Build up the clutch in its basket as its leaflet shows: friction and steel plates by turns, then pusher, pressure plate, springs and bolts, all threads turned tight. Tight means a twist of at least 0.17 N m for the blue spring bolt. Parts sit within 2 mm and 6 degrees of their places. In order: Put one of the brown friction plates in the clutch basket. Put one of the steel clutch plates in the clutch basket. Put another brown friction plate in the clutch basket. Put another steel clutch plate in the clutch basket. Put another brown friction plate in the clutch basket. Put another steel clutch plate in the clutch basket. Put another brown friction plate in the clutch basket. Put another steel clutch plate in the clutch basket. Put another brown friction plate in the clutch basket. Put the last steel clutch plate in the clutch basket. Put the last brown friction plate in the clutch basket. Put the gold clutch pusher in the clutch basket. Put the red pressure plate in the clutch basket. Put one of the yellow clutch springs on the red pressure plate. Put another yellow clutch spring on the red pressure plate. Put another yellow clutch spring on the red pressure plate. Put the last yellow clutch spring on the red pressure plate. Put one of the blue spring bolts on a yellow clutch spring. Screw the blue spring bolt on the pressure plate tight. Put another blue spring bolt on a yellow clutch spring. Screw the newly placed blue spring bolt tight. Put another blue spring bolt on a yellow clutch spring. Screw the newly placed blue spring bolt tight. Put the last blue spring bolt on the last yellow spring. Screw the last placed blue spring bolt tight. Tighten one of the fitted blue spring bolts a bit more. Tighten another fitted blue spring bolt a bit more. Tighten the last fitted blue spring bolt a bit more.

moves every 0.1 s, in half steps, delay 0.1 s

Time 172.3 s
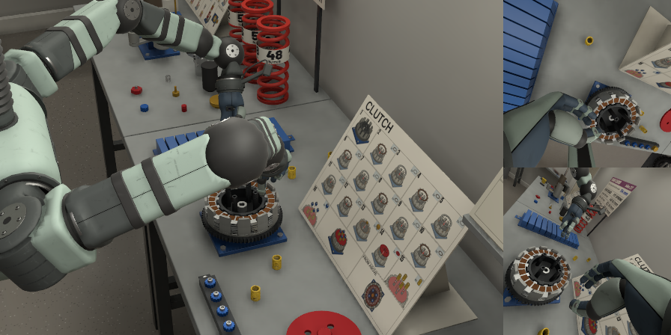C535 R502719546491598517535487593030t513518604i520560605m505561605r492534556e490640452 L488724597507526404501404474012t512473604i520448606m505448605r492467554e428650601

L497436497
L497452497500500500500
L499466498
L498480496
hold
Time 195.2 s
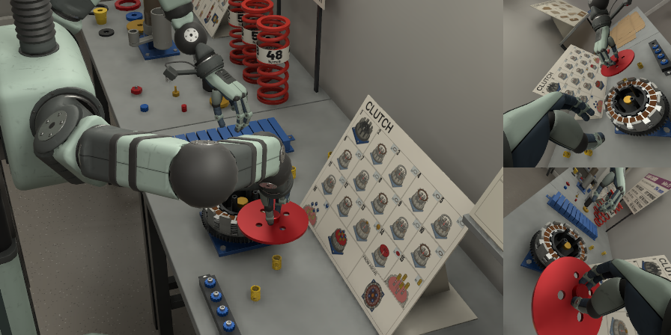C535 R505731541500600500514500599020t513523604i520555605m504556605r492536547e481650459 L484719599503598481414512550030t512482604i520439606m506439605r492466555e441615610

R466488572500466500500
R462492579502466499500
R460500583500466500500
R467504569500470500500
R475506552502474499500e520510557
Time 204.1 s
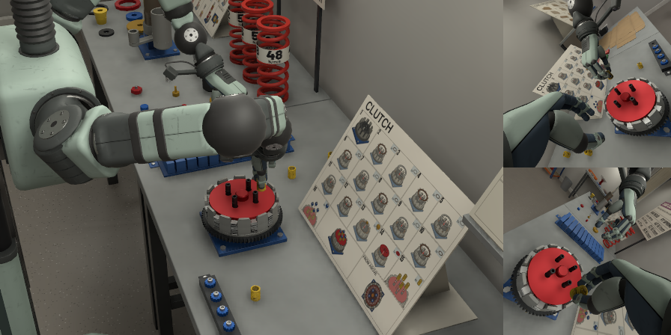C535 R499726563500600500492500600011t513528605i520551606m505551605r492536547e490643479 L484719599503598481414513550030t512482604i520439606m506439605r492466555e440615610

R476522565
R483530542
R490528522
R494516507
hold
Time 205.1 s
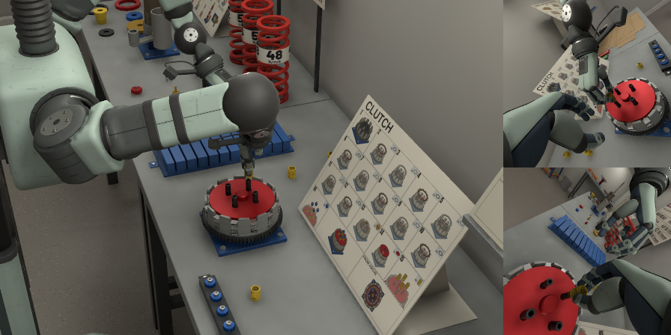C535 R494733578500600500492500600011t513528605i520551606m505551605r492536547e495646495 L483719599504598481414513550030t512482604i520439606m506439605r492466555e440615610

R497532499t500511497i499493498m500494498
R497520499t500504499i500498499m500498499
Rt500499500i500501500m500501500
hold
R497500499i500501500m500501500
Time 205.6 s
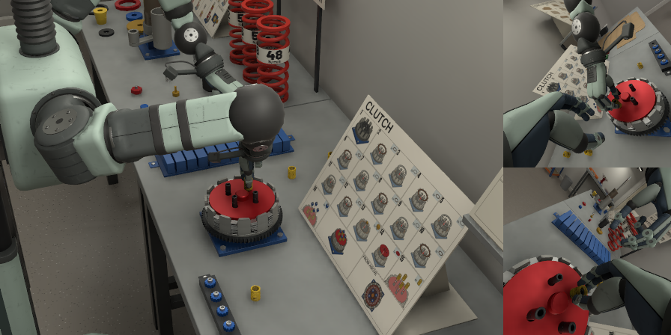C535 R493739578500600500492500600014t513526605i520552606m505552606r492536547e496651496 L484719599503598481414513550030t512482604i520439606m506439605r492466555e440615610

Rt500499500i500501500m500501500
Rt500497500i500503500m500503500
Rt500493499i499507499m500507499r500499503
Rt500495500i500506500m500505500r500499504
Rt500497500i500503500r500500505
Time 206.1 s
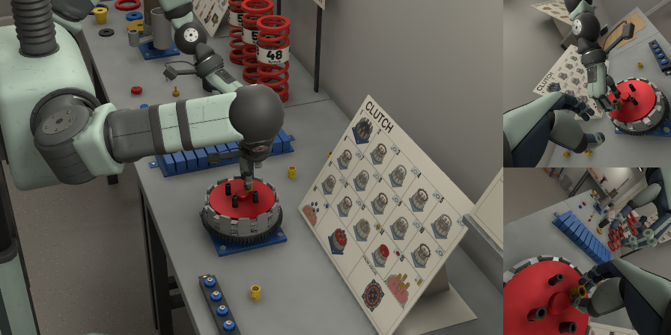C535 R493739578500600500492500600023t513521605i520557605m505557605r492535548e496651496 L484719599503598481414513550030t512482604i520439606m506439605r492466555e440615610

R498496501r500499505
R498482501m501500500r500499504
R498466496r500499503
R500460474t500498500i500502500m500502500r500500502
R499464448
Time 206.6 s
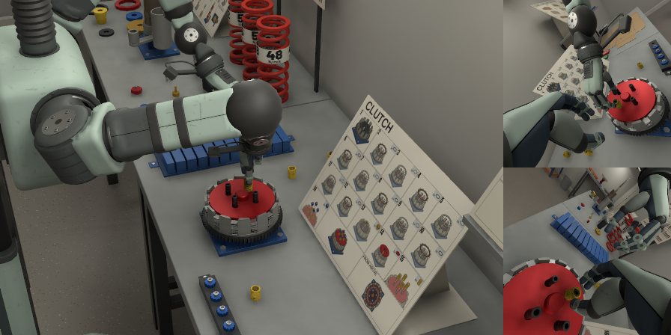C535 R494735577500600500492500600026t512520605i520559606m505559606r492534554e496648495 L484719599503598481414513550030t512482604i520439606m506439605r492466555e440615610

R502482423
R503500405
R502512399e468518407
R502518399e464526411
R503522401e458528413
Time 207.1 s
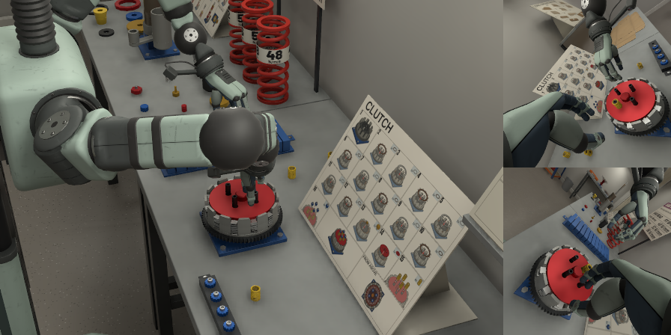C535 R495733553500600501492499600030t512518605i520561606m505561606r492534555e489647473 L484719599503598481414513550030t512482604i520439606m506439605r492466555e440616610

R504524403
R502526403498500501500
R501530406
R501538417
R501544432
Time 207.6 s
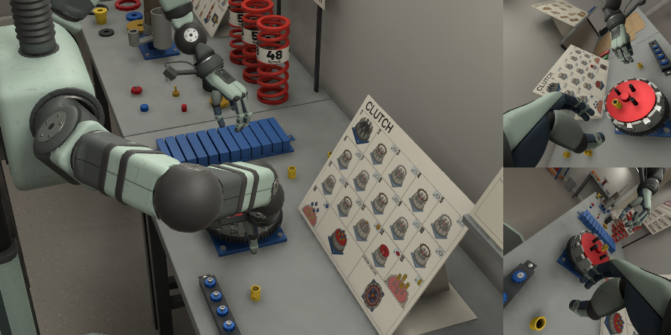C535 R496741526500600501492499600030t512518605i520561606m505561606r492534555e475656450 L484719599504598481414513550030t512482604i520439606m506439605r492466555e440616610

R500542459
R498534481
R498518496
R498506501
hold
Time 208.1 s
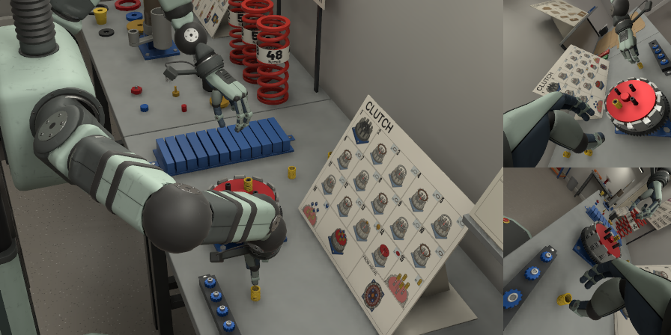C535 R497750518500600500492500600030t512518605i520561606m505561606r492534555e471661446 L484719599503598481414513550030t512482604i520439606m506439605r492466555e440616610

hold
R499510498
R501522497
R501530497
R501532497
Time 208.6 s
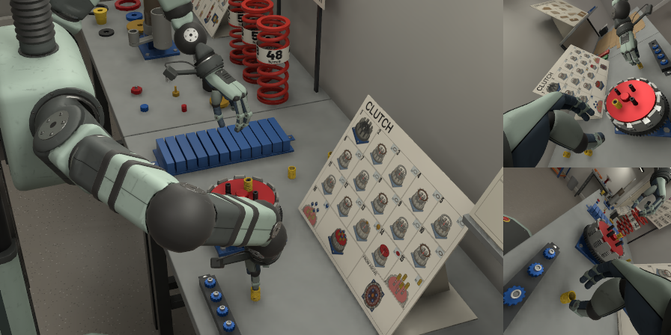C535 R497754518500600500492500600030t512518605i520561606m505561606r492534555e472661447 L484719599503598481414513550030t512482604i520439606m506439605r492466555e440616610

R499530498
R498524501t500503500i500497500m500497500
R498514501t500506500i500494500m500494500
R498504501t500506500i500494500
Rt500506500i500494500m500494500
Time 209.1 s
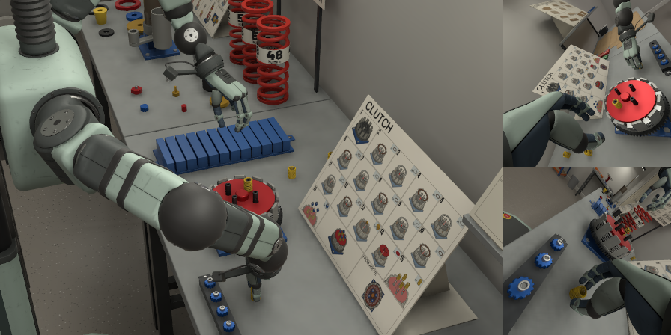C535 R498760517500600500492500600023t512521605i520557606m505557606r492534555e476663450 L484719599503598481414512550030t512482604i520439606m506439605r492466555e440616610

Rt500505500i500494500m500494500
Rt500505500i500494500m500494500
Rt500501499i500493499m500494499
Rt501505498i499497498m500497498
Rt501511496i499496498m500496497r500500498
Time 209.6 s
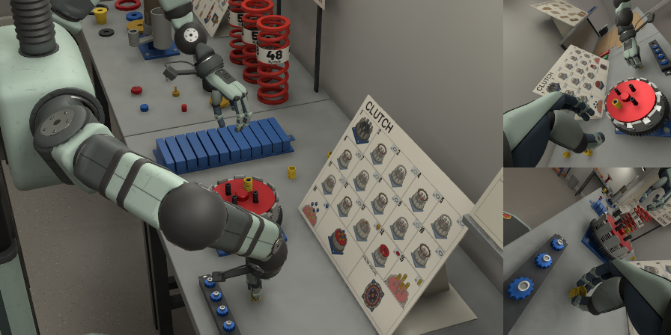C535 R497760517500600500492500600013t512524605i521549606m505550606r492534555e476663450 L484719599503598481414513550030t512482604i520439606m506439605r492466555e440616610

Rt502518495i499496498m500495497
Ri499494498r500500497
Rt501515496
Ri498492498m500493497r500500498
R498496501r500500498
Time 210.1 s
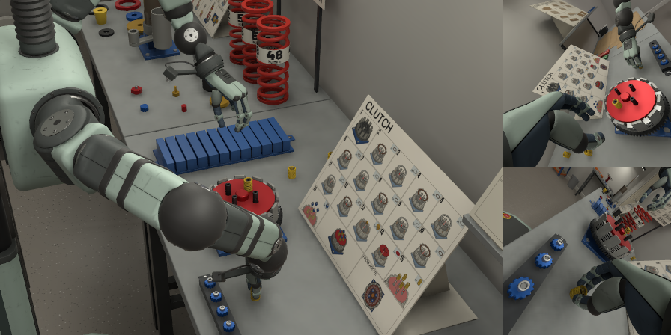C535 R497761517500600500492500600011t513527604i520551605m505551605r492534552e476663450 L484719599503598481414513550030t512482604i520439606m506439605r492466555e440616610

R498482501
R496462502r500500498e483492486
R494446511e479492483
R491438526t502514495r500500498e491482493
R487434549e507474512 Le506504498
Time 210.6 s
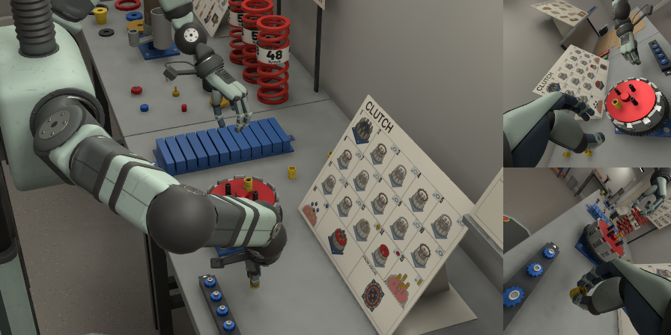C535 R497752519500600500492500600011t512527605i520550606m505551605r492534550e473662447 L484719599503598481414512550030t512482604i520439606m506439605r492466555e440616610

R481434571
R477440584r500501499
R478446590
R475454594
R474460596
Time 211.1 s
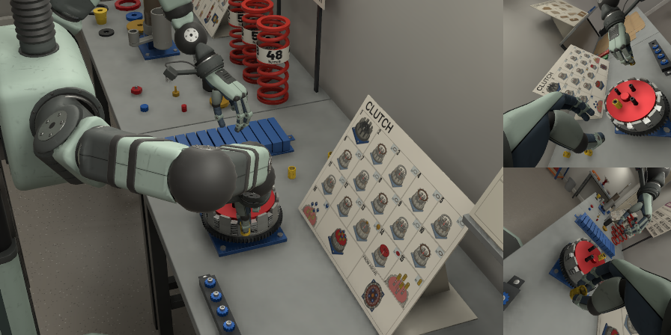C535 R492735540500600500492500600011t513527604i520551606m505551605r492535548e479652456 L484719599503598481414513550030t512482604i520439606m506439605r492466555e441616610

R473464599r499501499
R473470599
R475484594
R476498586e529498588
R482510564
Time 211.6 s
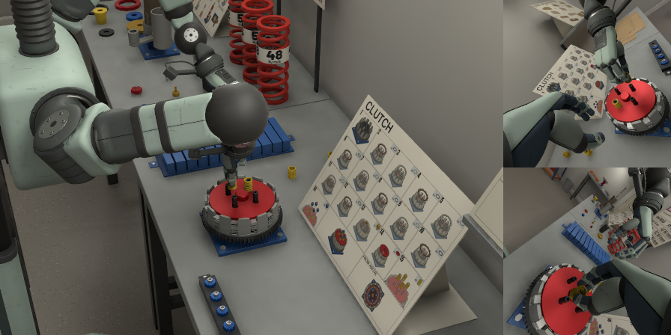C535 R485729567500600499492501600011t513527604i520551606m505551605r491536547e490642481 L484719599504598481414513550030t512482604i520439606m506439605r492466555e441616610

R488518538
R495512518
hold
hold
hold
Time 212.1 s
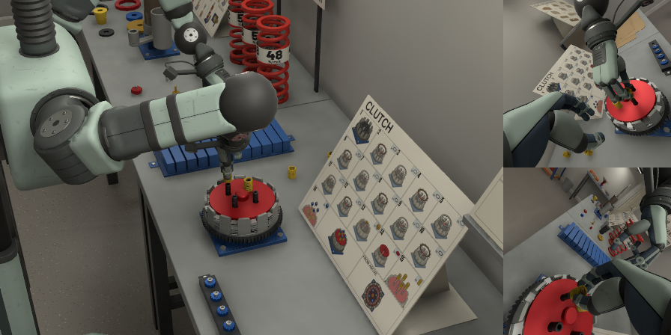C535 R483731574500600500492500600011t513527604i520551606m505551605r491536547e494644492 L484719599503598481414513550030t512482604i520439606m506439605r492466555e440616609

hold
hold
hold
R499500498
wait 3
R496512502
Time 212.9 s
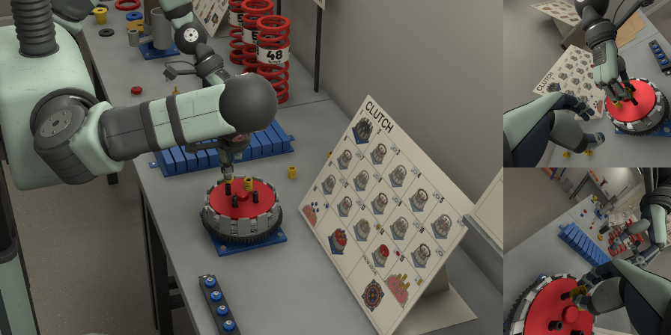C535 R483732574500600500492500600011t513527604i520551606m505551605r491536547e494644492 L484719599503598481414513550030t512482604i520439606m506439605r492466555e441616609

R496526502
R498532501
R498532501t501510497i499494498m500495498
R497520499t500504499i500498499m500498499
R497508499t500499500i500501500m500501500
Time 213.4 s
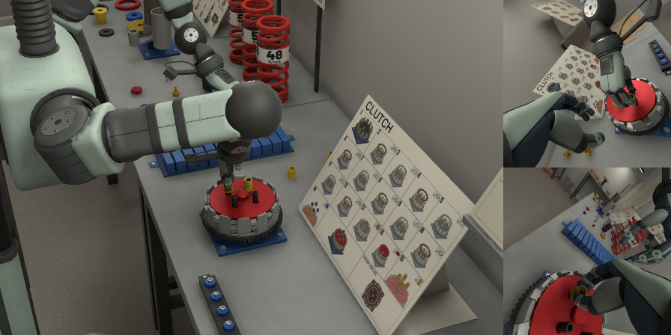C535 R483739574499600500492500600012t513526604i520551606m505551605r491536547e496649494 L484719599503598481414513550030t512482604i520439606m506439605r492466555e441616609

hold
Ri500501500m500501500
Rt500499500i500501500m500501500
Rt500497500i500503500m500503500
Rt500493500i499508500m500507500r500499502
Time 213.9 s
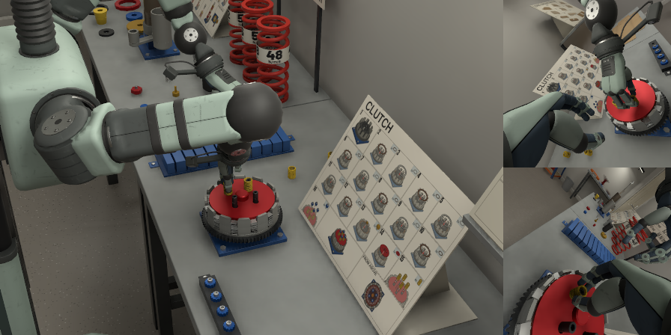C535 R483739574500600500492500600016t512525604i520553606m505553606r491536547e496649494 L484719599503598481414513550030t512482604i520439606m506439605r492466555e441616609

Rt500495500i500506500m500506500r501498505
Rt500498500m500503500r501498506
R498490501502504499500r500499505 L504504505
R498476501503508501500r500500504 L517514510502500499500
R503464492504514505500 L534526518504498500500
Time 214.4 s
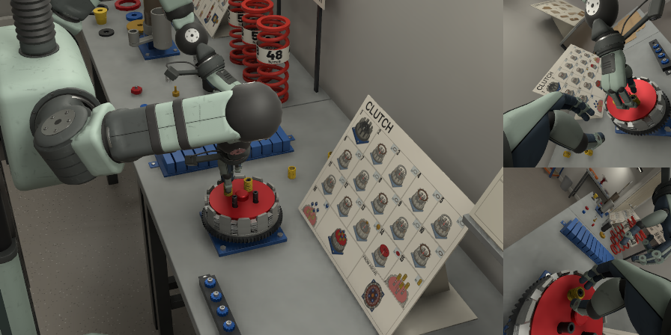C535 R483738574500600501494499600026t512520605i520559606m505559606r492534553e496649494 L485720600503598482414512550030t512482604i520439606m506439605r492466555e441616610

R513454479507520506500 L551538528509496500500e531534515
R524454459509522505500t500498500i500501500m500502500 L564546533512494502500e533542525
R536462441509522507500 L572552536512494502500
R543466429508524508500 L574554540512494502500
R546468426508524508500e455516406 L573554538512494503500
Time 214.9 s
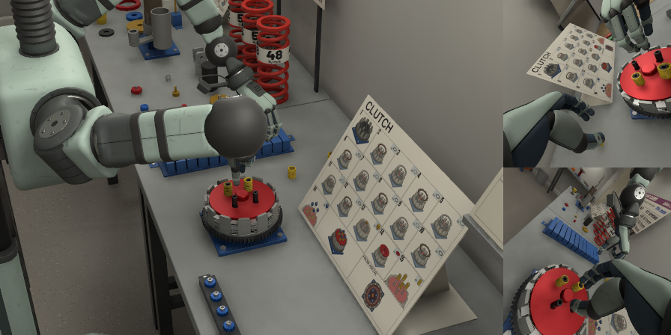C535 R490727564495599509514492599029t512519605i520560606m505560606r492534555e490645477 L502732609502600490412506547030t512482604i520439606m506439605r492466555e449626614

R544470431507522506500e454522413 L568554536512494502500
R538474438507520506500 L557552530511494500500
R531478452506516504500 L538546523508496499500
R522482464503510503500 L521540513
R511488480501506502500 L510528509
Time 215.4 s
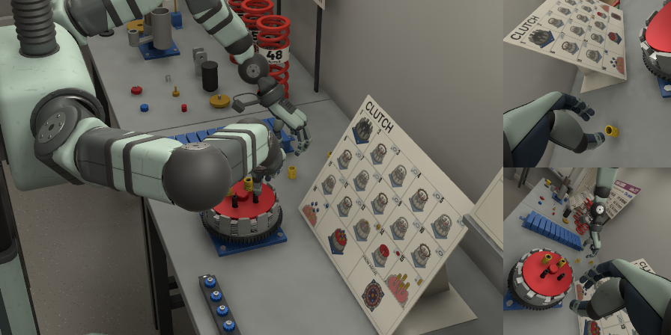C535 R501720547492598517533487594029t512518605i520560606m505561606r492534555e478650455 L517747618500600500410500544030t512482604i520439606m506439605r492466555e458643617

R503494492 L502512504
L498502501500500500500
R498500501500500500500
hold
hold
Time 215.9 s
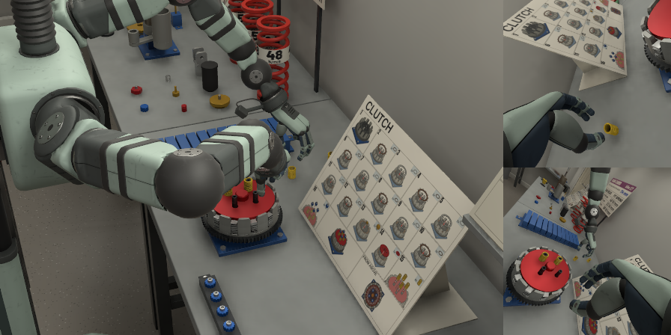C535 R502719545491598517534487593029t512518605i520560606m505561606r492534555e475651452 L518750618500600500410500544030t512482604i520439606m506439605r492466555e459647618

R496498502
R495498504
hold
L496498502
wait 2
L497512499
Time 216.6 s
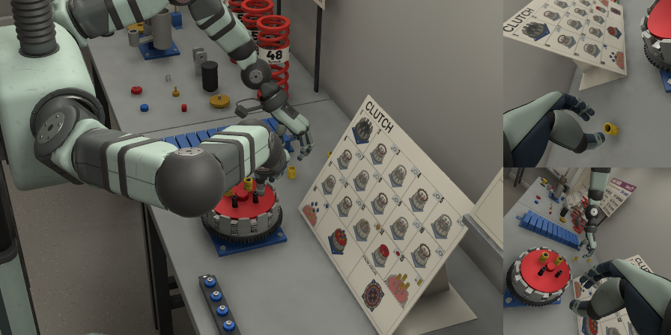C535 R502719546491598517534487593029t512518605i520560606m505561606r492534555e476651452 L518750618500600500410500544030t512482604i520439606m506439605r492466555e459647618

L495526498
R498498501 L495532498
L497534499
L497532499
L497526499t500498500i500503500m500502500
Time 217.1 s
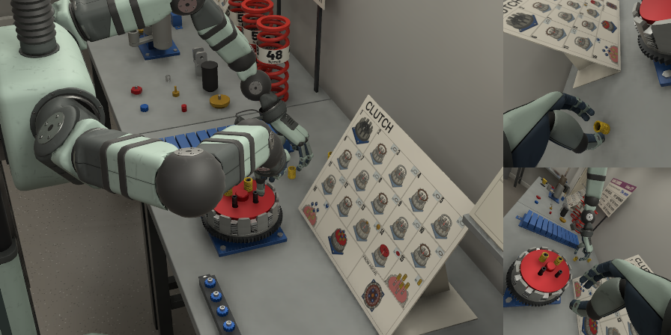C535 R502719546491598517534487593029t512518605i520560606m505561606r492534555e476651452 L518758618500600500410500544030t512482604i520439606m506439605r492466555e460652618

L496514502t500495500i500506500m500505500
L496504502i500506500
L498500501t500495500i500507499m500505500
Lt500496500i500507499m500505500
Lt500496500i500506500m500505500
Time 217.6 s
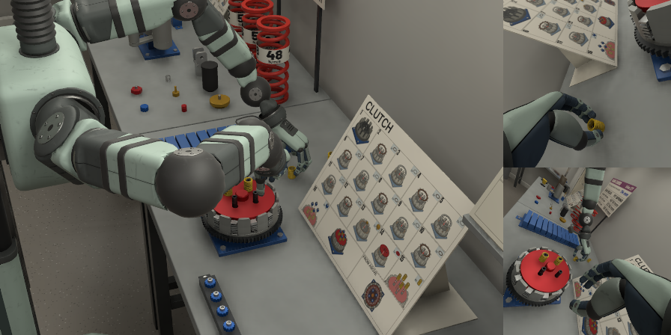C535 R502719546491598517534487593029t512518605i520560606m505561606r492534555e475651452 L518761618500600500410500544018t512477604i520447605m506445605r492466555e461655619

Lt500496500i500504500m500505500
Lt500499500i500500499m500501500
Lt501494499i499502499m500502499r500500499
Lt501489496i499504498m499505497r500500498
Lt502486495i499506498m499507497r500500497
Lt501487496
